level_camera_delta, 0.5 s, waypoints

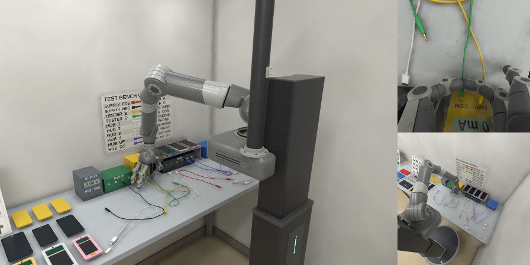R -255 689 1382, -1 100 0, -71 0 -71, 0, tips 0 -13 158, 30 95 176, 0 7 161, -30 95 176. Base. Camera 721, 0 30 96, 100 -1 0

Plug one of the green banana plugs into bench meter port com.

R500501500500500500500t500510494i500501499m500485490r500501500 B500500500
